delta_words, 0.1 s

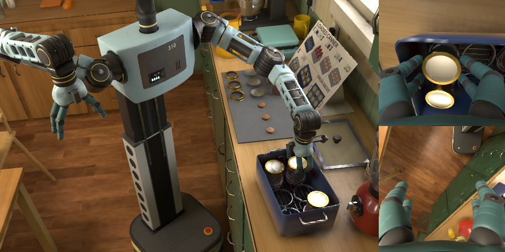R -357 672 838, 0 100 0, 77 0 64, 112, tips 19 -66 131, 19 66 131, -19 66 131, -19 -66 131. L 315 1068 1010, -2 99 11, 18 11 -98, 60, tips 20 37 130, 19 -39 131, -19 -39 131, -19 37 131. Base. Camera 2081, -5 65 76, 100 8 0

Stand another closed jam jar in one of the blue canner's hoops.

R near 1 L right 1 up 2 away 4 tipaway 4 open 1t500501500i500501500m500501500r500501500 B500500500
